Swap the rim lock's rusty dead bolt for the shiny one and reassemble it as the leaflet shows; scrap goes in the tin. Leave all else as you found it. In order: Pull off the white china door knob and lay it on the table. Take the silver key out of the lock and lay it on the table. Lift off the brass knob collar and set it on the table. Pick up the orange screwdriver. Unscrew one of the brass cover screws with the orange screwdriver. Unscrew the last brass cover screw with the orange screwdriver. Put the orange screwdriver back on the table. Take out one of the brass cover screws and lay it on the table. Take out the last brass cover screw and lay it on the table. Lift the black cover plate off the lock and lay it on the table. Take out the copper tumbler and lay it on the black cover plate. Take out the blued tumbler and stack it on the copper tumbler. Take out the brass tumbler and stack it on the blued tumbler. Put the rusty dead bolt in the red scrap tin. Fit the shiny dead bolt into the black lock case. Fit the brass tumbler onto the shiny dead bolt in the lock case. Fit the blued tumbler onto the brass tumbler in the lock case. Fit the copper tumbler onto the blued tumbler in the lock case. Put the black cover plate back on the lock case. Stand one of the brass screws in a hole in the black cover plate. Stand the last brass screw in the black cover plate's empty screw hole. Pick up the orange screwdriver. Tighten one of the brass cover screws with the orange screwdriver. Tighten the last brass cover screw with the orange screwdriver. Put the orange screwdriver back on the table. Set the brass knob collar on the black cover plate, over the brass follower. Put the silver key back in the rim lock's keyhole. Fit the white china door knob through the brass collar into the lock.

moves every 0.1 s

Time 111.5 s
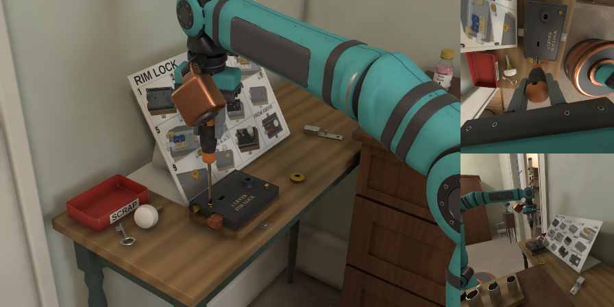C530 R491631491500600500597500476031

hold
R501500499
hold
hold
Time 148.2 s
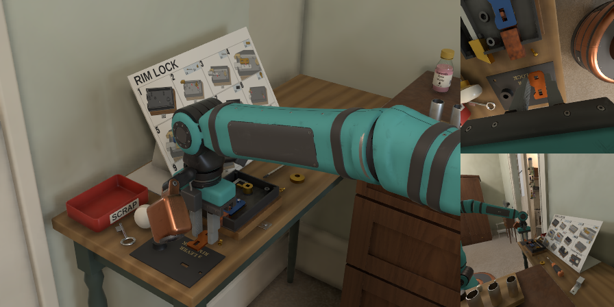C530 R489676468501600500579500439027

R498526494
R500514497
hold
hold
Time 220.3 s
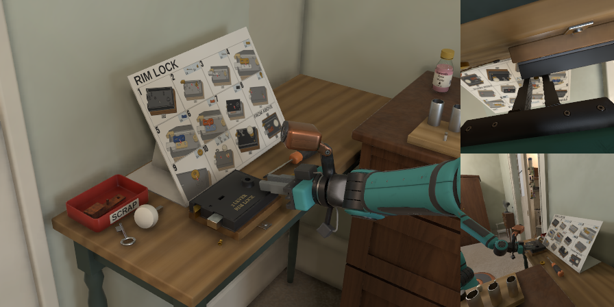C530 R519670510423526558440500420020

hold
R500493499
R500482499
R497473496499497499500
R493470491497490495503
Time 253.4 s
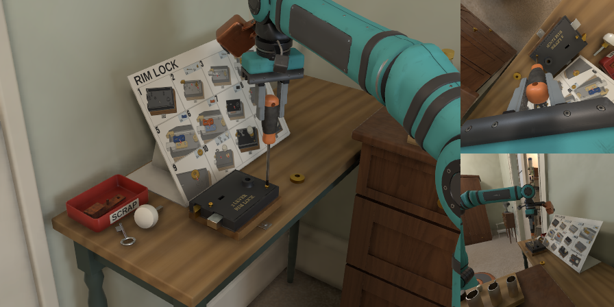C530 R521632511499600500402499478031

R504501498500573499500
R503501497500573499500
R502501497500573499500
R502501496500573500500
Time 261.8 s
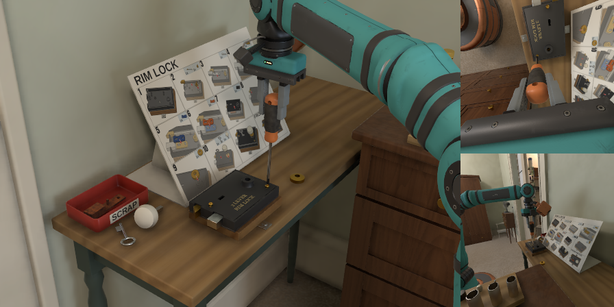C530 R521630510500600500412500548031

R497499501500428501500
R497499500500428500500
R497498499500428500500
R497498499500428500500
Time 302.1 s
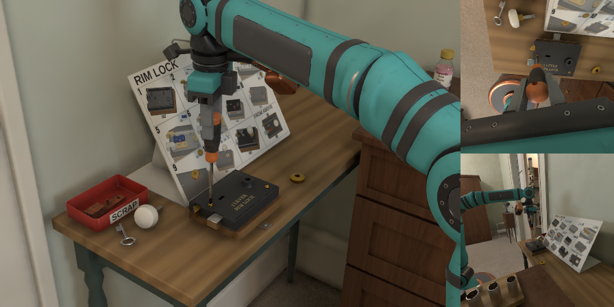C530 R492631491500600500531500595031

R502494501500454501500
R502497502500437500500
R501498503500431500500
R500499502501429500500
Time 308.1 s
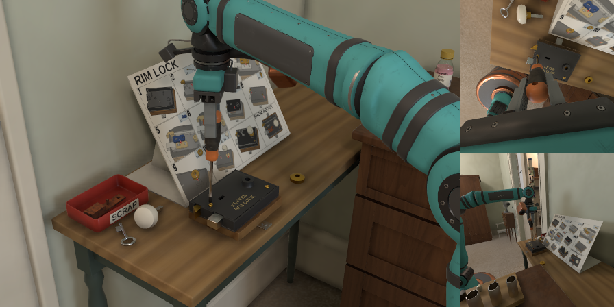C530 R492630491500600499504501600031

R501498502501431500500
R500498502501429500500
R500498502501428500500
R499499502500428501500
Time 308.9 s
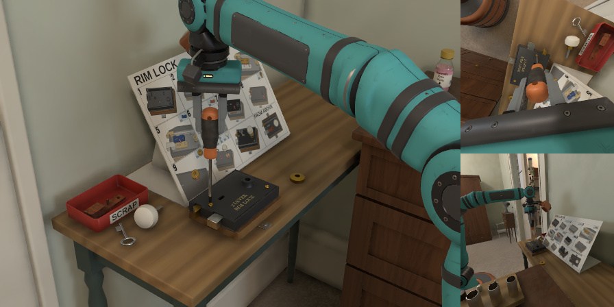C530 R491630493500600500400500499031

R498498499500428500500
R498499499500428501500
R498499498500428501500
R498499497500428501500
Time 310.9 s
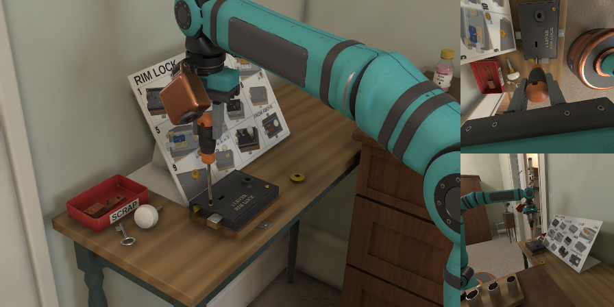C530 R490631491501600500589499455031

R499500502501573501500
R500500502500573501500
R500500502500574501500
R501500503500574501500
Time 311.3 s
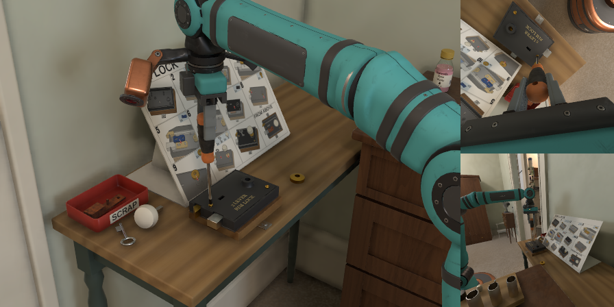C530 R490631492500600500518500402031

R501500503500574501500
R502500502500573501500
R502500502501573500500
R503500501501573500500
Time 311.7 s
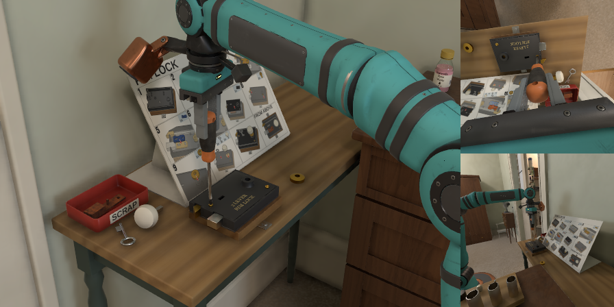C530 R490632493500600500441500419031

R503500501500573500500
R504500500500573501500
R504500499501573501500
R503500498501573500500
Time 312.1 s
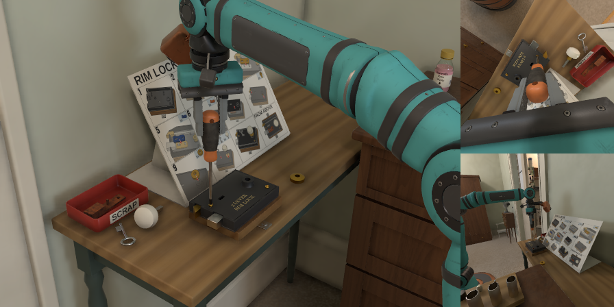C530 R492632493500600500401500488031

R503500498500573500500
R502500498500573500500
R502500497500573500500
R502500496500572500500
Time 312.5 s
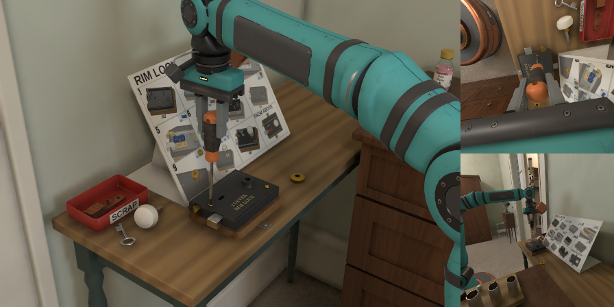C530 R492632492500600500424500564031

R501500496500572500500
R501500496500573500500
R500500496500566500500
R500500497500546500500
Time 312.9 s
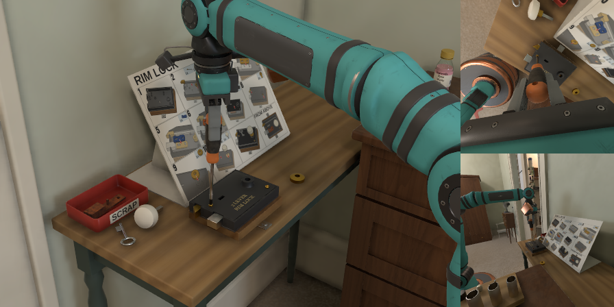C530 R492632491500600500490500600031

hold
hold
hold
hold
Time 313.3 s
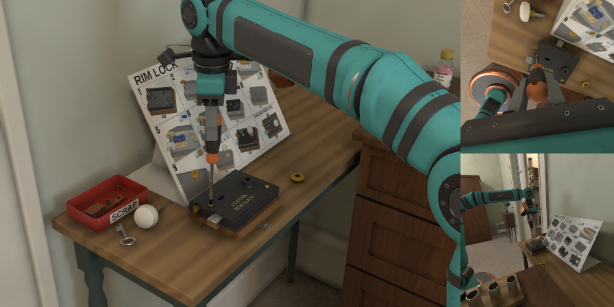C530 R492632491500600500503500600031

R500497498500523501500
R499494497501543500500
R500493498501527500500
R501493500501489501500
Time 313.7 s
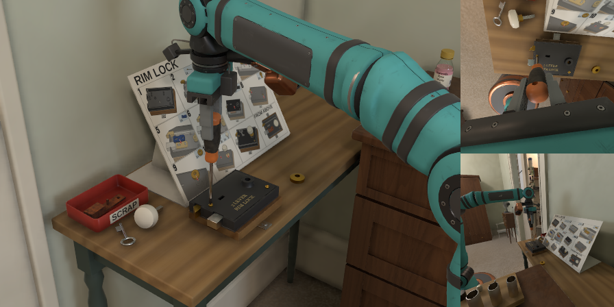C530 R492631491500600500532499595031

R502495501500454501500
R502498503500436500500
R501498503500430500500
R500498502500429500500
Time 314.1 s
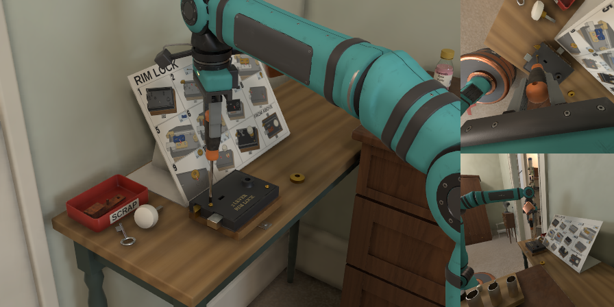C530 R492630492500600500465500594031

R500498502500428500500
R499499502501428501500
R499499502501428501500
R498499501501428501500
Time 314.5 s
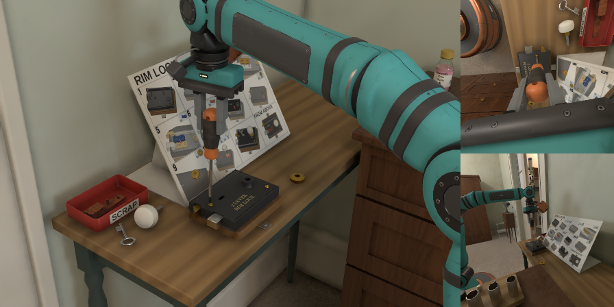C530 R492630493500600500408500538031

R498499501500428500500
R498499500500428500500
R498499500500428500500
R498498499500428501500
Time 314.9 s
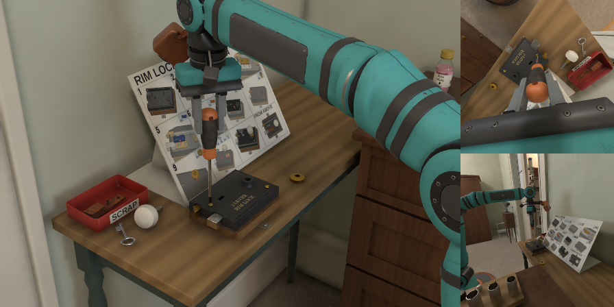C530 R491630493500600500409501459031

R498498498500428501500
R498498497500429501500
R499499497500429500500
R499499496500428500500
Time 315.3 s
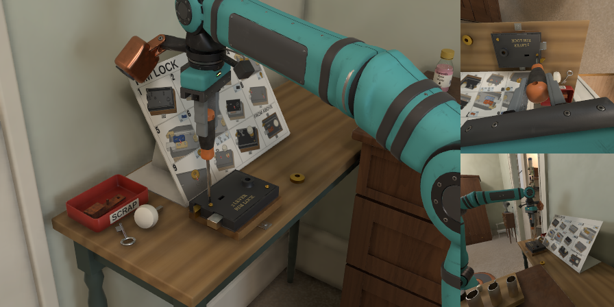C530 R490630492500600501467501406031

R500499496500428500500
R500498496499428500500
R501500496499428500500
R502501496500428499500
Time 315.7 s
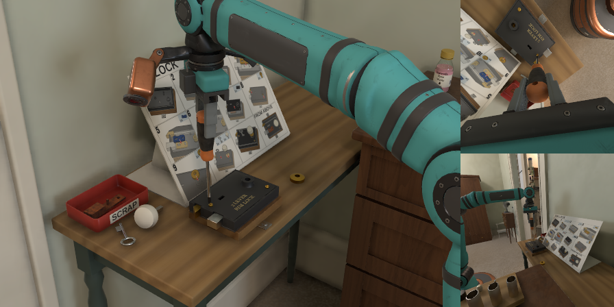C530 R490630491499600500546500411031

R503503497500428500500
R503503497500428500500
R504502497500428500500
R503502498500428500500
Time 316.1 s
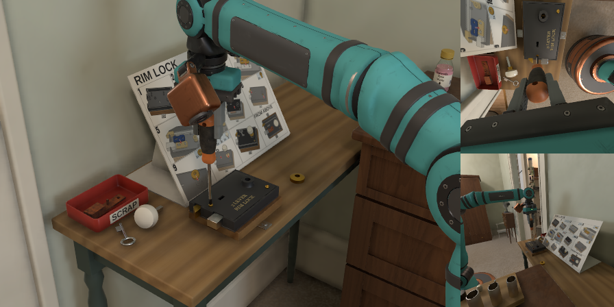C530 R491631491500600500596500473031

R502501498500449500500
R500501499500491500500
R499500500500533500500
R498500501500559500500
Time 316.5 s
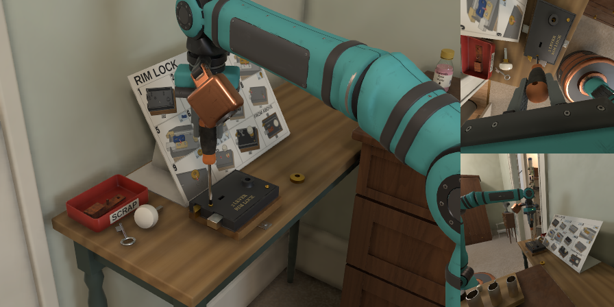C530 R490632491500600500598500482031

R498500501500569501500
R499500502500572501500
R499500502501573501500
R500500502500573501500
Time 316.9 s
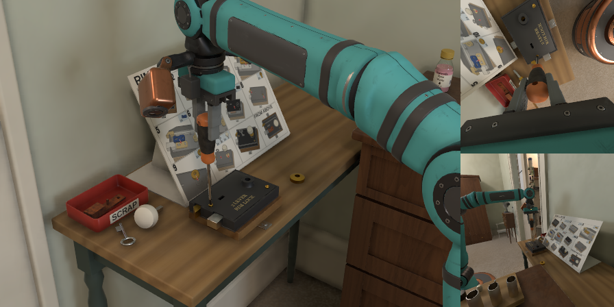C530 R490632491500600500556500417031

R500500502500573501500
R501500503500573501500
R501500502500573501500
R502500502500573501500
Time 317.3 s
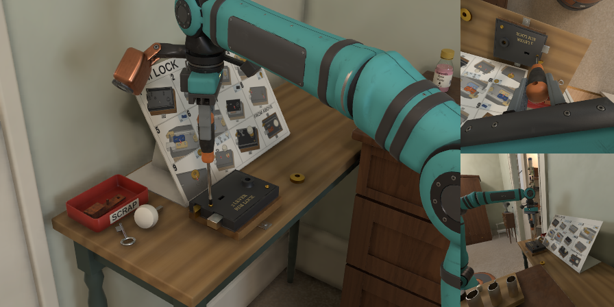C530 R490632492500600500478500402031

R502500502501573500500
R503500501500574500500
R503500501500574500500
R504500500501573501500
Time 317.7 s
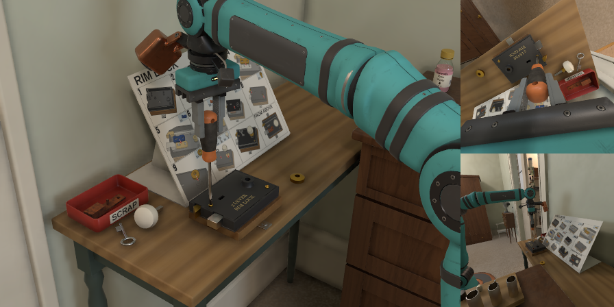C530 R491632493500600500414500450031

R504500499501573500500
R503500499501573500500
R503500498500573500500
R503500498500573500500
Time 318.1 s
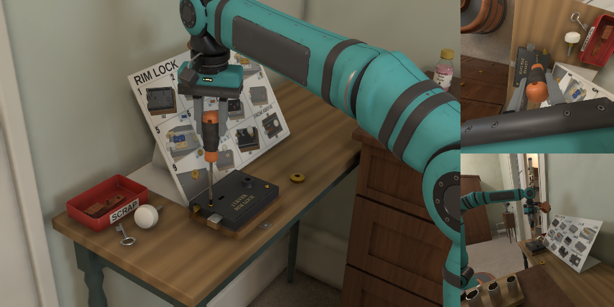C530 R492632493500600500404500529031

R502500497500573500500
R502500496500573500500
R501500496500572500500
R501500496500572500500
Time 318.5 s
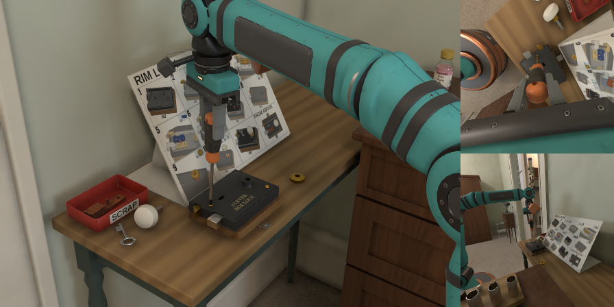C530 R493632492500600500455500589031

R500500496500566500500
R500500497500546500500
hold
hold
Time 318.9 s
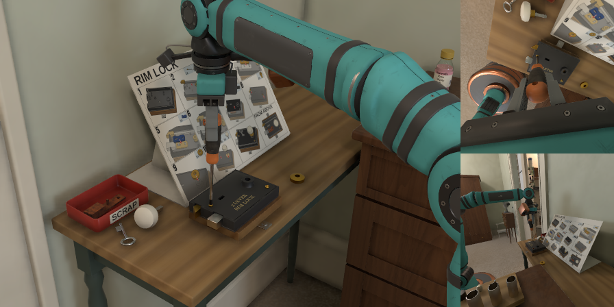C530 R492632491500600500502500600031

hold
hold
R500497498500523500500
R499494497500543500500
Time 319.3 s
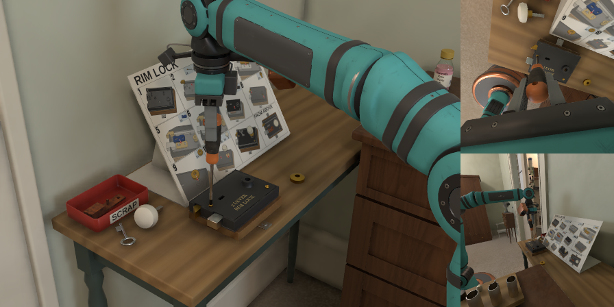C530 R492632491500600500508500600031

R500493498501527500500
R501493499501489501500
R502496501500454501500
R502498503500437500500
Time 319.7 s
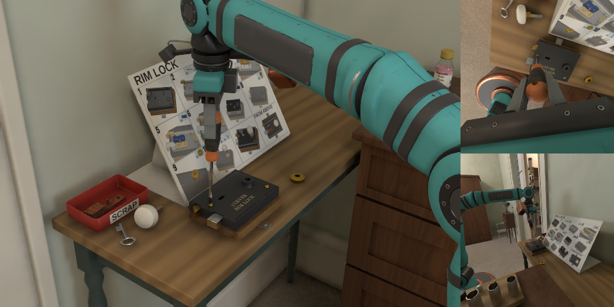C530 R492630491500600500513500599031

R501498503500431500500
R501498503501430500500
R500498502501429501500
R499498502501429501500
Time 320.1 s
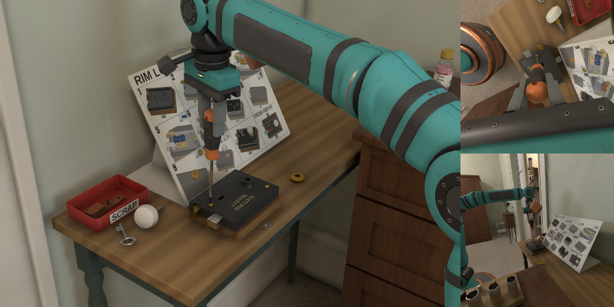C530 R492630492500600500431500573031

R499499502500429500500
R498499501500428500500
R498499501500427500500
R498499500500426501500
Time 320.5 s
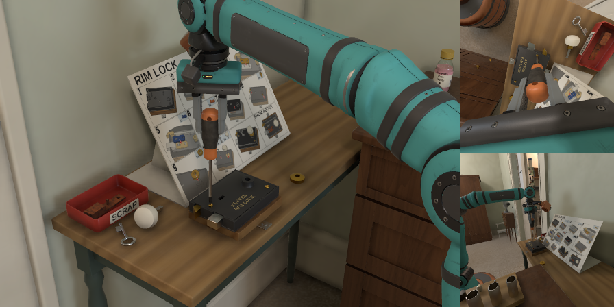C530 R491630493500600500401500510031

R498499499500426501500
R498501499500426501500
R498502498500426500500
R498504498500426500500
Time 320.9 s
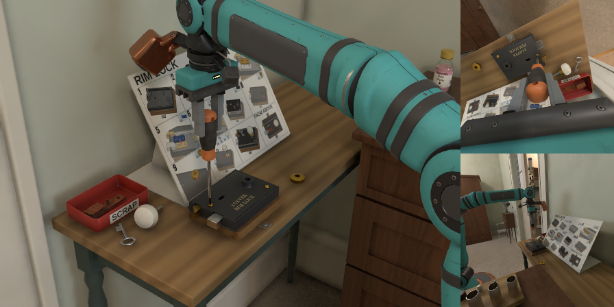C530 R490631493500600500434500425031

R498503497500426500500
R499502497500426501500
R500501497500443501500
R501500499500486501500
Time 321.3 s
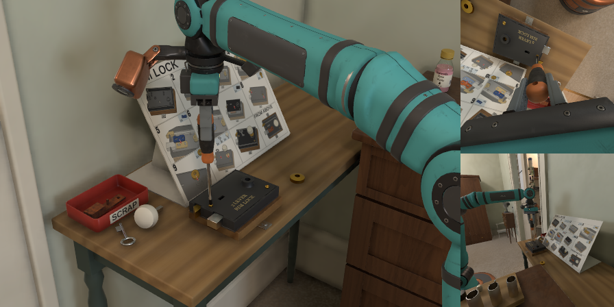C530 R490632492500600500497500400031

R501500501500530501500
R502500502500559501500
R502500502500571501500
R503500502500574501500
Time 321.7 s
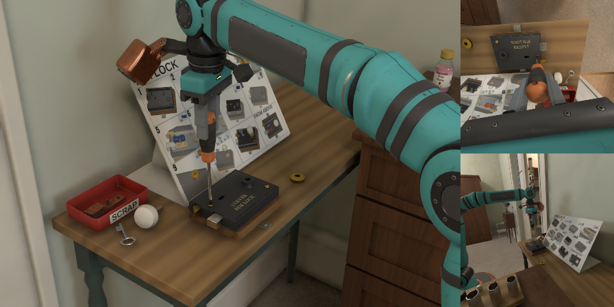C530 R490632493500600500446500416031

R503500501500575500500
R504500500500575500500
R504500499501576500500
R504500498501576500500
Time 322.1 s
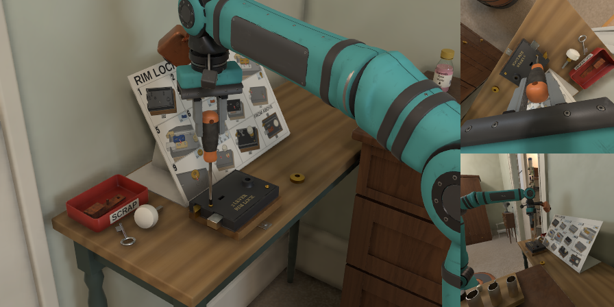C530 R491632493500600500401500485031

R503500498500575500500
R503500498500574500500
R502500497500573500500
R502500496500572500500
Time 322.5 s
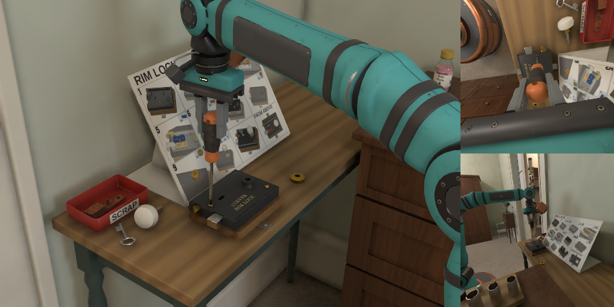C530 R492632493500600500422500562031

R501500496500572500500
R501500496500572501500
R500500496500568501500
R500500497500550501500
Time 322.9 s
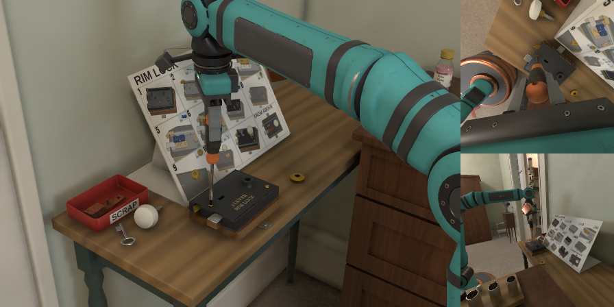C530 R492632491500600500488500599031

hold
hold
hold
hold
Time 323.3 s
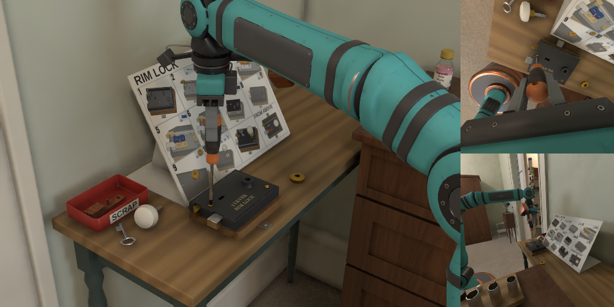C530 R492632491500600500503500600031

hold
R500500498501519501500
R500500498501536501500
R499500497500548501500
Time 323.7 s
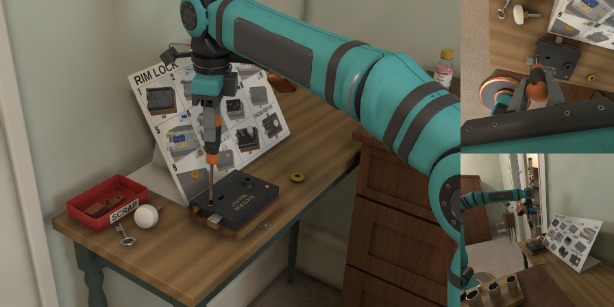C530 R492632491500600500525500597031

R499500498500549501500
R499500498500536501500
R500500499500521501500
hold
